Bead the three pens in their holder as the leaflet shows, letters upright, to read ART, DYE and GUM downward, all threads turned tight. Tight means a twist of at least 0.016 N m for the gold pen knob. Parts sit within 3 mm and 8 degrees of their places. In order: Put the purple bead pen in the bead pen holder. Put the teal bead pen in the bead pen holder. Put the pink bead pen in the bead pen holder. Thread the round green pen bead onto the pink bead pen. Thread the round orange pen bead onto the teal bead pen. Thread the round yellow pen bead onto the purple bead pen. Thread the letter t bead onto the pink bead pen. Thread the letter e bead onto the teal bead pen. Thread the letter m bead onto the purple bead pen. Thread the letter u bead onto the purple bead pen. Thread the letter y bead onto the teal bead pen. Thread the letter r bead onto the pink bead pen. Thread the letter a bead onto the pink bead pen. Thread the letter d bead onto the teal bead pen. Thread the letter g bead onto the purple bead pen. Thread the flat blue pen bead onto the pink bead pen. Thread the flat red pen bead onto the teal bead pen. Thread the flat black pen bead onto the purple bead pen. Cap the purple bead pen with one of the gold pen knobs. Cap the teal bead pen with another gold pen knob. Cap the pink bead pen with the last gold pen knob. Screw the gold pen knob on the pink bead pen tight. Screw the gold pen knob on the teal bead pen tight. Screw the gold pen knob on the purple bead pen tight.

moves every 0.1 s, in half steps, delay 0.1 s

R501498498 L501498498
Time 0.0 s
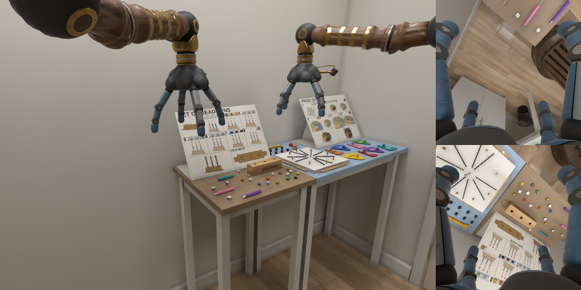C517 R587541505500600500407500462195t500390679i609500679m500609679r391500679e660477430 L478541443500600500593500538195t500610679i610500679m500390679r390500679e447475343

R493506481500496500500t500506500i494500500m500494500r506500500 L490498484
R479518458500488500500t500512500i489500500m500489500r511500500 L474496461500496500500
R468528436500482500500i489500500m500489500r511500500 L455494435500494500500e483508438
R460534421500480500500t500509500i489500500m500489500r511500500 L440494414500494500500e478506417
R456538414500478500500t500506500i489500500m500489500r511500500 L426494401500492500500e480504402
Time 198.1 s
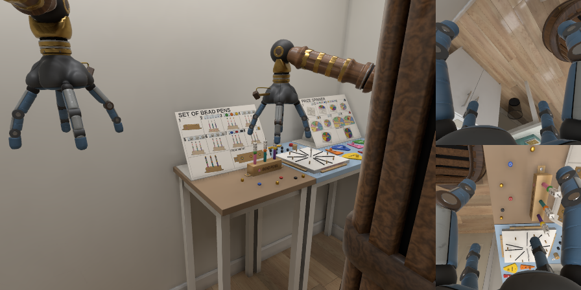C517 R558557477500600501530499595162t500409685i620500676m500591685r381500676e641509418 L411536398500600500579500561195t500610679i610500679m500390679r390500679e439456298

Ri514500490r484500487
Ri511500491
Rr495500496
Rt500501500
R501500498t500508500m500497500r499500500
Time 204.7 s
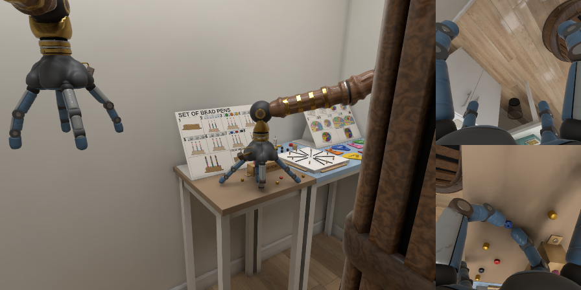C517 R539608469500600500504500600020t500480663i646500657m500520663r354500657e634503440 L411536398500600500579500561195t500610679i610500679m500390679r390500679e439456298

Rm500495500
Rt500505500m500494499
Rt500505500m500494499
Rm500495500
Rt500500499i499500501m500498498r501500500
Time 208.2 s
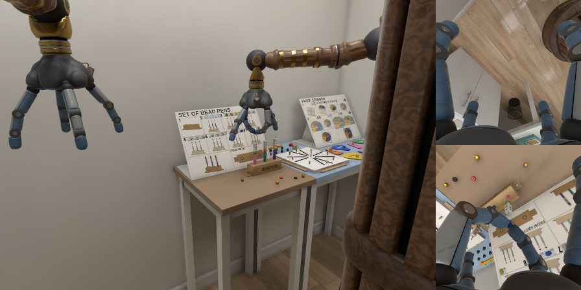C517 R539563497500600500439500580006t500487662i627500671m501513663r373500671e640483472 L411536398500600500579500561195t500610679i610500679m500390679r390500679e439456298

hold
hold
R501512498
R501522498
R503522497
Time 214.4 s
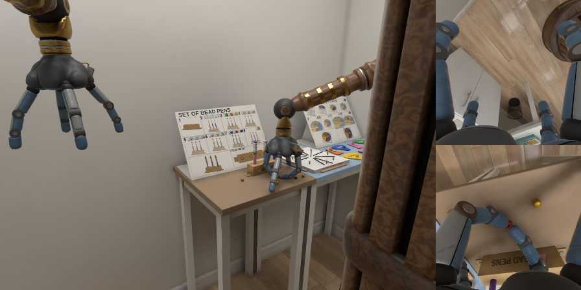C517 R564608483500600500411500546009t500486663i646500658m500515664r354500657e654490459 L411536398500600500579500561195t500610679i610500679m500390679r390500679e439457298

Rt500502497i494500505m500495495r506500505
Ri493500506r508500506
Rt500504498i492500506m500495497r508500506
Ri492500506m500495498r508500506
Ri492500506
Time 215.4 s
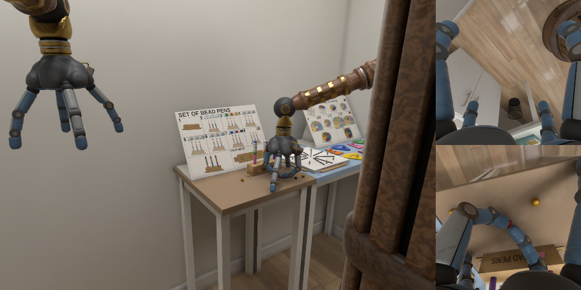C517 R563605483500600500411500546006t500488663i629500670m500514664r370500669e655489461 L411536398500600500579500561195t500610679i610500679m500390679r390500679e439457298

R503422497
R502418501
R497418505
R491418515
R485422524e494474534
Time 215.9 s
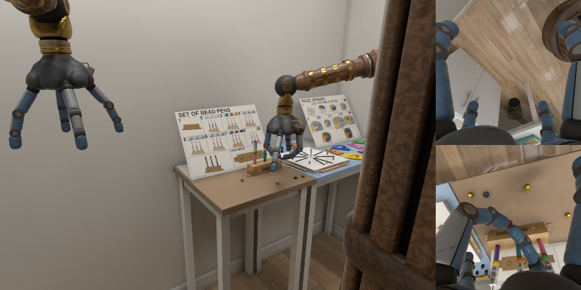C517 R563584483500600500411499546006t500488663i626500672m500514664r373500672e662484465 L411536398500600500579500561195t500610679i610500679m500390679r390500679e439456298

R477428541
R468436555
R462444563
R462454563
R471476550
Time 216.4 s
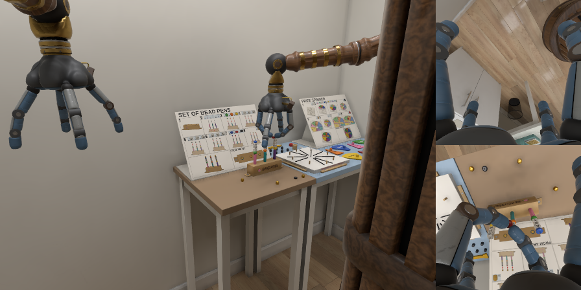C517 R556566496500600500411500546006t500488663i626500672m500514664r373500672e656477474 L411536398500600500579500561195t500610679i610500679m500390679r390500679e439457298

R481498533
R494504516e486492510
hold
hold
hold
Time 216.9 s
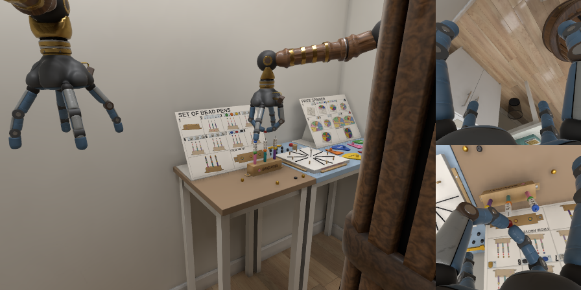C517 R551563504500600500411501546006t500488663i626500672m500514664r373500672e650474479 L411536398500600500579500561195t500610679i610500679m500390679r390500679e439456298

hold
hold
R502514500
R502530500
R502530500
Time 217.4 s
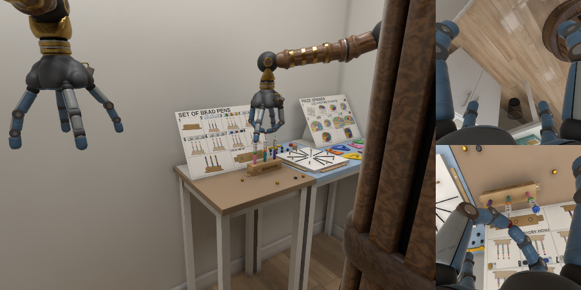C517 R551566504500600500411500546006t500488663i626500672m500514664r373500672e650474478 L411536398500600500579500561195t500610679i610500679m500390679r390500679e439456298

R501518498m501494496
R503508497
hold
hold
R502498500
R502500500
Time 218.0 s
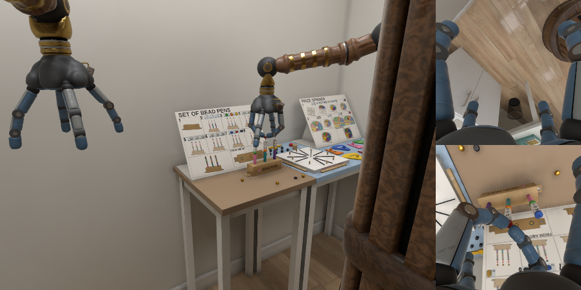C517 R551570504500600500411500546006t500488663i626500672m500514664r373500672e649476477 L411536398500600500579500561195t500610679i610500679m500390679r390500679e439456298

R502510500
R504516499t500502498m501496497
R503512497t500501499m500498499
Rt500499500m500501500
Rt500498500m500502500
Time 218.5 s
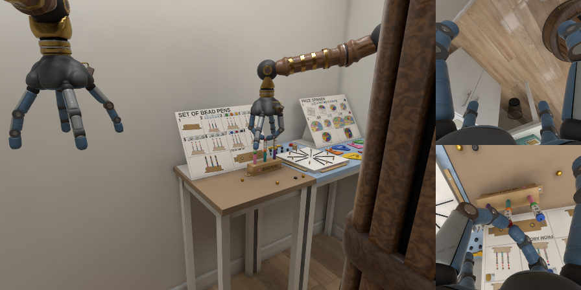C517 R551572504500600500411500546006t500488663i626500672m500514664r373500672e648477476 L411536398500600500579500561195t500610679i610500679m500390679r390500679e439456298

Rt500497500m500503500
Rt500494500i507500496m500506500r493500495
Rt500494500i513500491m500506500r487500491
Ri515500490r486500490
Ri512500491m500502500r488500491
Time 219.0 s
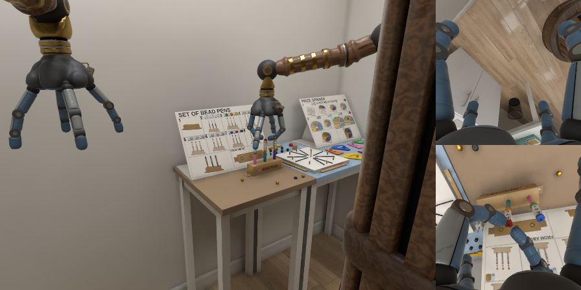C517 R551572504500600500411500546019t500481663i634500667m500519663r364500666e648477476 L411536398500600500579500561195t500610679i610500679m500390679r390500679e439456298

Ri508500494r493500494
hold
Ri503500497r498500498
Rr496500497
hold
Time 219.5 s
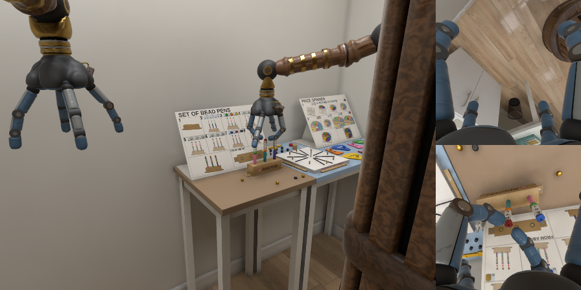C517 R551572504500600500411500546021t500480663i645500659m500520663r357500661e648477476 L411536398500600500579500561195t500610679i610500679m500390679r390500679e439456298

Rr497500497
R502494500r499500499
R504470499
R509448494500508500500e515488509
R528456479500534500500e534506486
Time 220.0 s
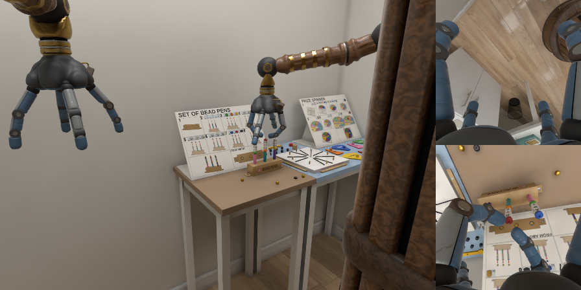C517 R551568504500600500412500547021t500480663i646500658m500520663r354500657e649477477 L411536398500600500579500561195t500610679i610500679m500390679r390500679e439456298

R550480461500560500500e548534453
R562504450500572500500e552550427
R563520447500576500500e547556414
R561528448500578500500e541556406
R559534448498576500500e536552403
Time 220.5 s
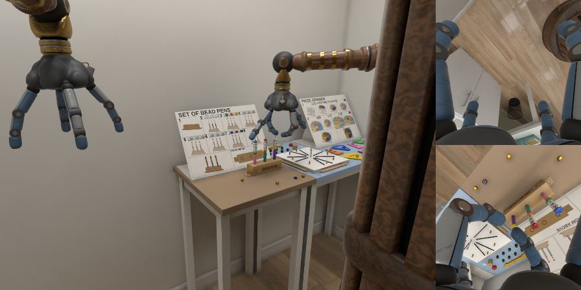C517 R564567493499600501454499589021t500480663i646500657m500520663r354500657e663485462 L411536398500600500579500561195t500610679i610500679m500390679r390500679e439456298

R558548453498572499500e528546403
R553564456500566498500e519538411
R537580468500548498500
R522588482500528498500
R512578491
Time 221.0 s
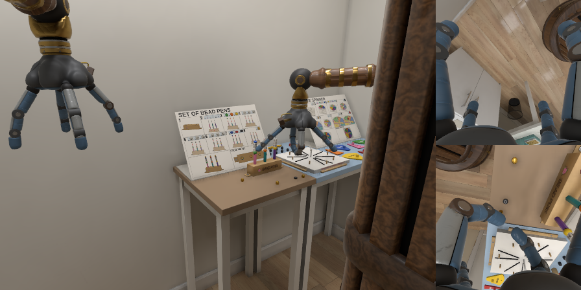C517 R577584482499600500510500599021t500480663i646500657m500520663r354500657e670497438 L411536398500600500579500561195t500610679i610500679m500390679r390500679e439457298

R505556497
R501528498
hold
hold
R504498499
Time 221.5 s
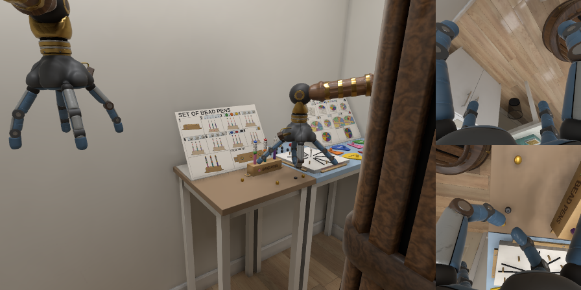C517 R578594482500600500513500599021t500480663i646500657m500520663r354500657e668499435 L411536398500600500579500561195t500610679i610500679m500390679r390500679e439457298

R504504499
R502526500
R502546500
R502546500
R504538499
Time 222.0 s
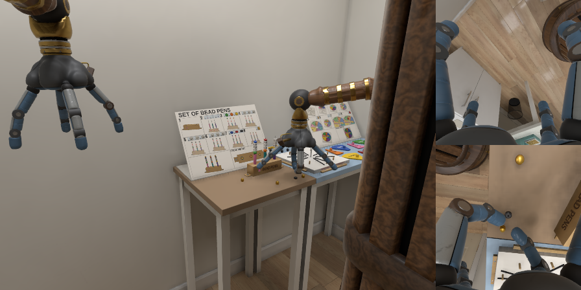C517 R578601482500600500512500599021t500480663i646500657m500520663r354500657e666500434 L411536398500600500579500561195t500610679i610500679m500390679r390500679e439457298

R503530497502502501500
R503524497
R502514500
hold
hold
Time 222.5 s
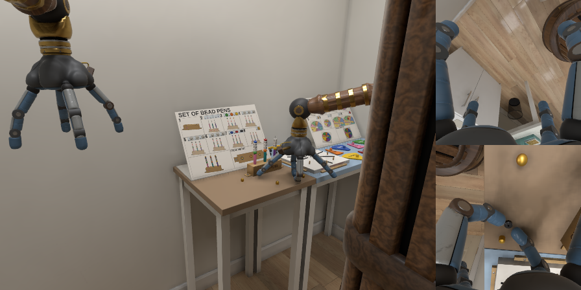C517 R578608482500600501513499599021t500480663i646500657m500520663r354500657e663501433 L411536398500600500579500561195t500610679i610500679m500390679r390500679e439457298

Rt500503499m500496499
Rt500506499m500494499
Rt500505500
Rt500505500m500495500
Rt500505500m500495500
Rt500505500m500495500
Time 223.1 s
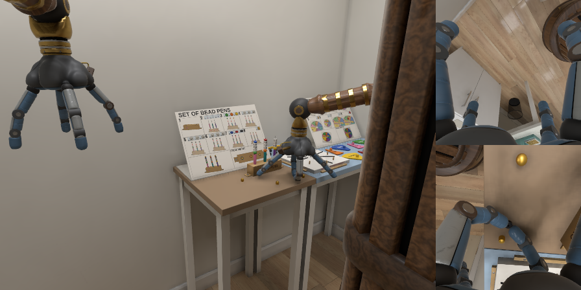C517 R578608482500600501513499599009t500486663i646500657m500514663r354500657e663501433 L411536398500600500579500561195t500610679i610500679m500390679r390500679e439457298

Rt500501498i499500501m500497497r502500501
Rt500502497i493500506m500496496r507500506
Rr508500506
Ri492500506r508500506
Ri492500506r508500506
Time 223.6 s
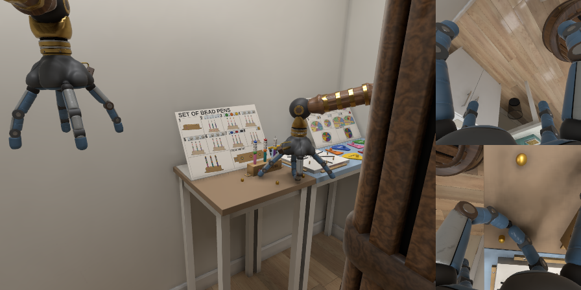C517 R578608482500600501513499599008t500486663i640500662m500514663r361500663e663501433 L411536398500600500579500561195t500610679i610500679m500390679r390500679e439457298

Ri492500506r507500505
Ri492500505r506500504
R504496499i493500504r507500504
R504470499
R502442500i495500503r504500503
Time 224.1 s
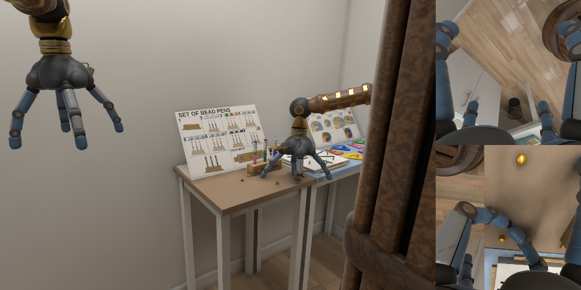C517 R578607482500600501513499599008t500486663i630500669m500514663r371500669e664501433 L411536398500600500579500561195t500610679i610500679m500390679r390500679e439457298

R502424500
R500414498
R499410504498496500500
R495412512498490500500
R488416528498476499500
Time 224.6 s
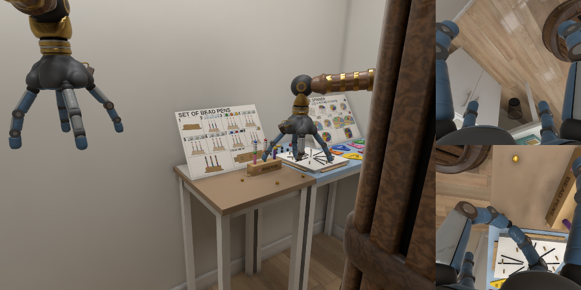C517 R578584482499600501511499599008t500486663i626500672m500514663r373500672e670498435 L411536398500600500579500561195t500610679i610500679m500390679r390500679e439457298

R478422545500460498500
R468434561500446500500e478460594
R461446576500434500500
R457454585500428500500
R458460580499430502500
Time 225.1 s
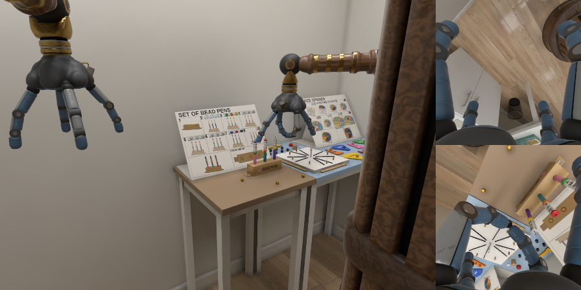C517 R569566498500600500464500593008t500486663i626500672m500514663r373500672e667489455 L411536398500600500579500561195t500610679i610500679m500390679r390500679e439456298

R468478563500446502500
R479496542500464502500
R492502518500482502500
R501500504
R504500499
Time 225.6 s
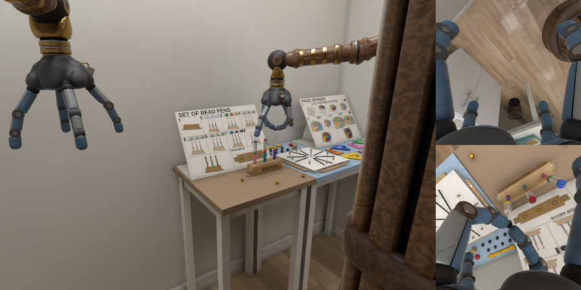C517 R562563511500600499432501573008t500486663i626500672m500514663r373500672e658478472 L411536398500600500579500561195t500610679i610500679m500390679r390500679e439456298

hold
hold
hold
hold
R503500497
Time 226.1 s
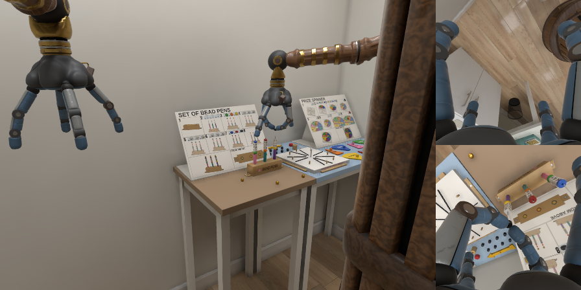C517 R562563511500600500432500574008t500486663i626500672m500514662r373500672e659478472 L411536398500600500579500561195t500610679i610500679m500390679r390500679e439456298

hold
R504500499
hold
hold
hold
R503510497e495498505
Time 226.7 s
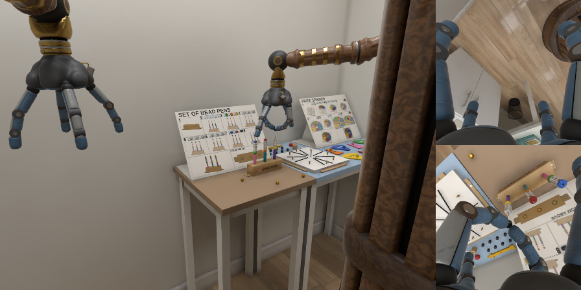C517 R562564511500600500432500574008t500486663i626500672m500514662r373500672e659478472 L411536398500600500579500561195t500610679i610500679m500390679r390500679e439456298

R503522497
R504522499
R502518500
R502514500
R501510498
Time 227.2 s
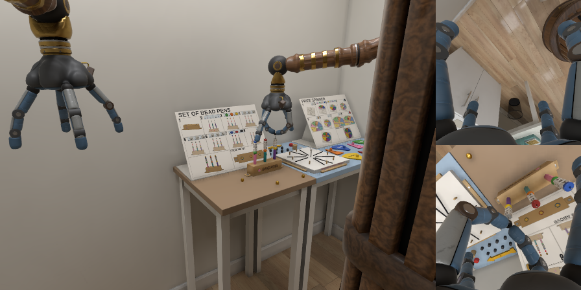C517 R563569511500600500432500574007t500486663i626500672m500514662r373500672e658479472 L411536398500600500579500561195t500610679i610500679m500390679r390500679e439457298

hold
R504502499
R504500499
hold
hold
hold
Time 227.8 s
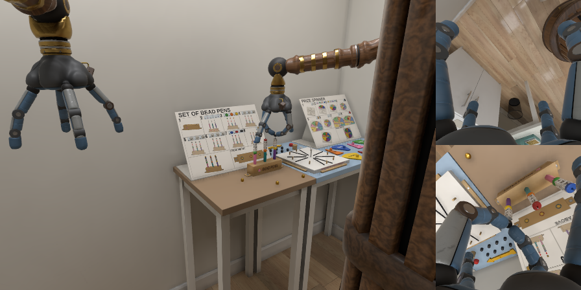C517 R563570511500600500432500574007t500486663i626500672m500514662r373500672e658480471 L411536398500600500579500561195t500610679i610500679m500390679r390500679e439457298

R502508500
R502518500t500502499m500497498
R501514498t500501500m500499500
Rt500499500m500501500
Rt500498500m500502500
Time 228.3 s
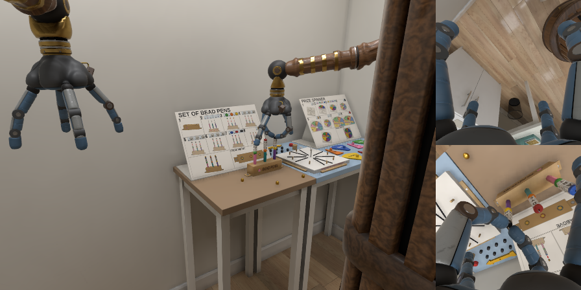C517 R562573511500600500432500574007t500487663i626500672m500514663r373500672e657480471 L411536398500600500579500561195t500610679i610500679m500390679r390500679e439457298

Rt500497500m500503500
Rt500494500i507500496m500506500r493500495
Ri513500492r487500491
Ri514500490r485500490
Ri512500491r489500492
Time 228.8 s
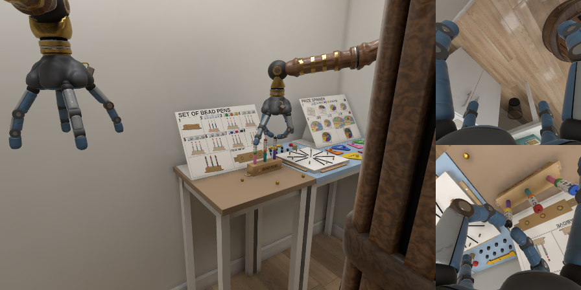C517 R562573511500600500432500574019t500480663i635500667m500519662r365500666e657481471 L411536398500600500579500561195t500610679i610500679m500390679r390500679e439457298

Ri508500493r493500494
Rr496500496
Ri503500497
Rr498500498
R504494499
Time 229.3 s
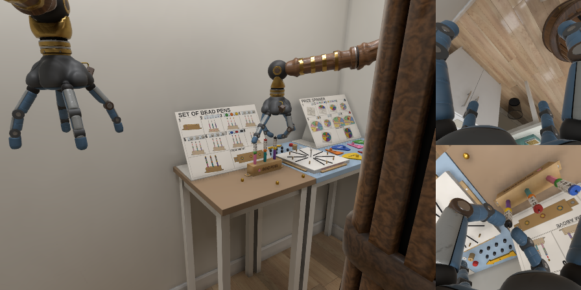C517 R562573511500600500432500574020t500480663i645500658m500520662r355500658e657481471 L411536398500600500579500561195t500610679i610500679m500390679r390500679e439457298

R503470497500502500500
R508450492500506500500
R532466470500528500500e533508475
R555498445500552500500e547534439
R563528431500562500500e548550412
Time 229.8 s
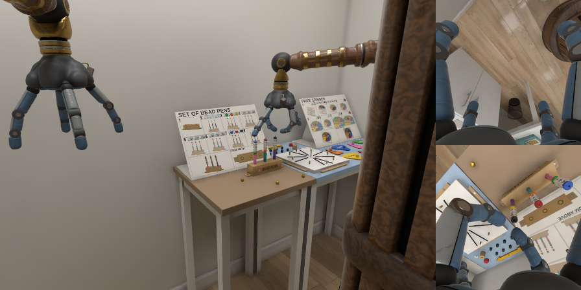C517 R567566506500600500444500583021t500480663i646500657m500520663r354500657e661481468 L411536398500600500579500561195t500610679i610500679m500390679r390500679e439456298

R565544430500564500500e540552402
R562552433500562498500e533546401
R557556439500558498500e527538409
R547568447498548499500
R537580460498536499500
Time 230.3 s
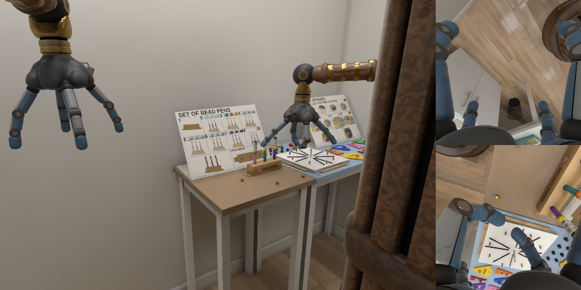C517 R583579489499600501499499600021t500480663i646500657m500520662r354500657e674493442 L411536398500600500579500561195t500610679i610500679m500390679r390500679e439456298

R523574476500522498500
R512558489
R505532497500502500500
R503510497
hold
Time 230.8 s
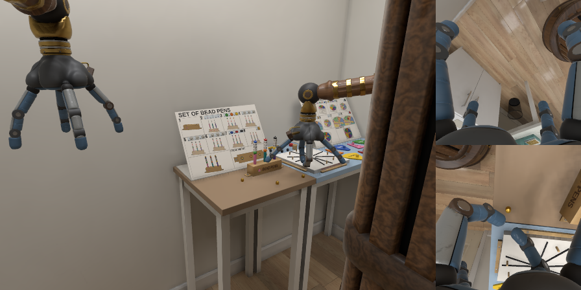C517 R587594485500600500514500599021t500480663i646500657m500520662r354500657e673497433 L411536398500600500579500561195t500610679i610500679m500390679r390500679e439457298

hold
hold
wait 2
R500498500
hold
R502500500
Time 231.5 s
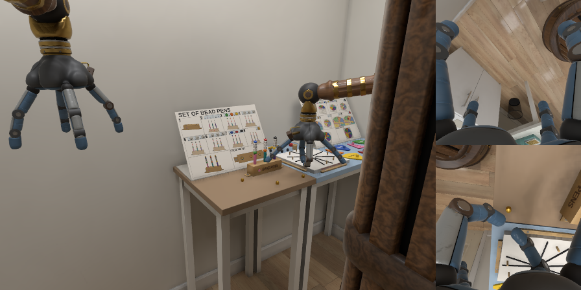C517 R587594485500600500513500599021t500480663i646500657m500520662r354500657e673497432 L411536398500600500579500561195t500610679i610500679m500390679r390500679e439457298

hold
hold
R501524498
R501548498
R502548500
R502536500
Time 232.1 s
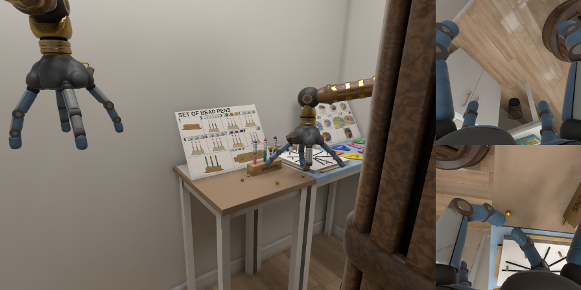C517 R586600484500600500513500599021t500480663i646500657m500520662r354500657e671498432 L411536398500600500579500561195t500610679i610500679m500390679r390500679e439457298

R504530499
R504524499
R502512500
hold
hold
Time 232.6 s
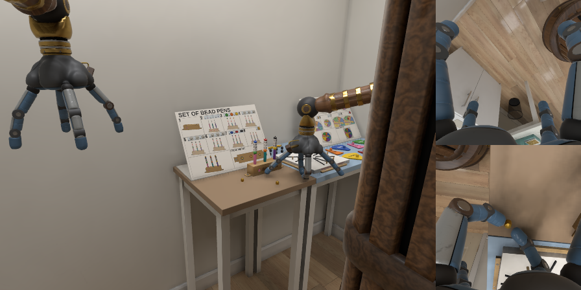C517 R587607485500600500513500599021t500480663i646500657m500520662r354500657e668500432 L411536398500600500579500561195t500610679i610500679m500390679r390500679e439457298

Rt500503500m500498500
Rt500505500m500495500
hold
R503500497t500505500m500495500
Rt500505500m500495500
Rt500505500m500495500
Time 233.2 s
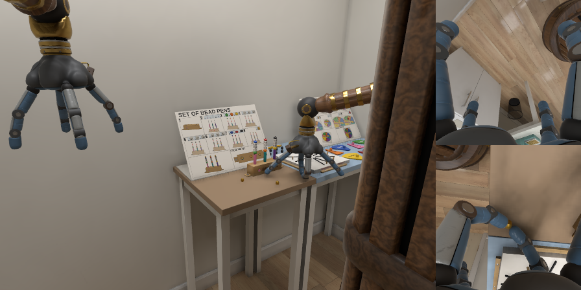C517 R587607484500600500513500599009t500486663i646500657m500515663r354500657e669500432 L411536398500600500579500561195t500610679i610500679m500390679r390500679e439457298

Rt500500499m500499499
Rt500501498i497500503m500497497r502500503
Rt500502497i494500505m500496496r505500504
Rt500503498i492500506r507500506
Ri492500506r508500506
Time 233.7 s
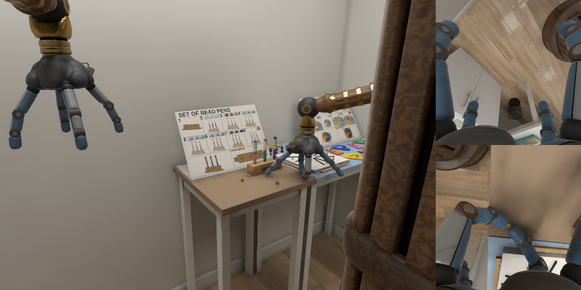C517 R587607484500600500513500599007t500487662i642500661m500513662r357500660e669500432 L411536398500600500579500561195t500610679i610500679m500390679r390500679e439457298

Ri493500505r508500506
Ri494500504r508500506
R502494500i494500504r507500505
R502470500i495500504r507500505
R502442500
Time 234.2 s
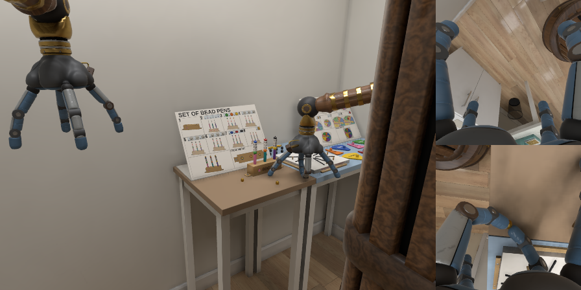C517 R586606484500600500513500599006t500487662i632500668m500513662r368500668e669500432 L411536398500600500579500561195t500610679i610500679m500390679r390500679e439457298

R502422501i495500503r504500503
R502412500
R504410499
R502410500
R497410505500496500500r499500499
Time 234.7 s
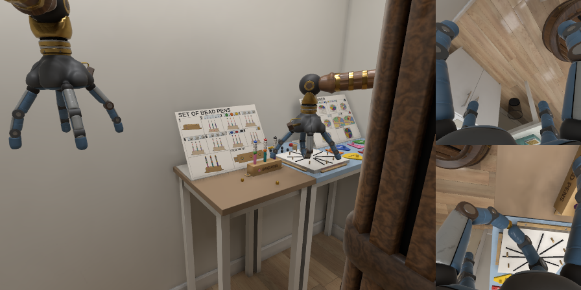C517 R587584484500600501513499599006t500487662i626500671m500513662r373500672e676496433 L411536398500600500579500561195t500610679i610500679m500390679r390500679e439457298

R489412513500492500500
R473426531498482499500
R457444550498470499500r501500500
R445468561500464500500e450482580
R440486566500464500500e449476585
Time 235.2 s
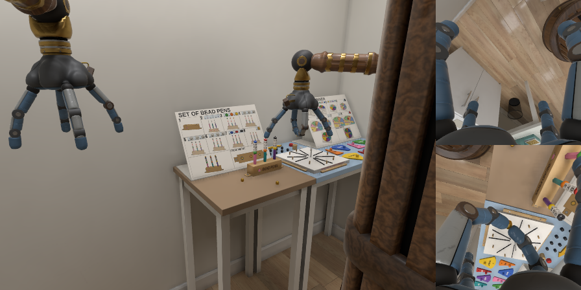C517 R579564493500600500496500600006t500488662i626500671m500513662r373500671e673493443 L411536398500600500579500561195t500610679i610500679m500390679r390500679e439457298

R442496566500464502500e446470583
R443498563500464502500
R455498552502470501500
R468498537503478503500
R486498518503488503500
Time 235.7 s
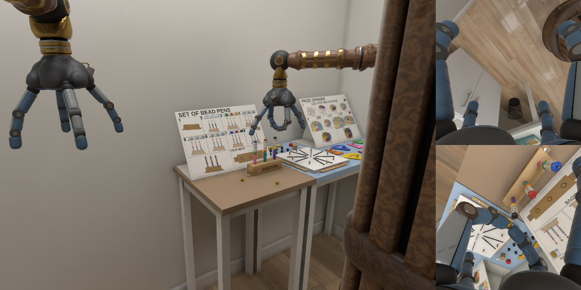C517 R564564509501600499465501594006t500488662i626500671m500513662r374500672e658486464 L411536398500600500579500561195t500610679i610500679m500390679r390500679e439456298

R499498506
hold
hold
hold
hold
R502514500
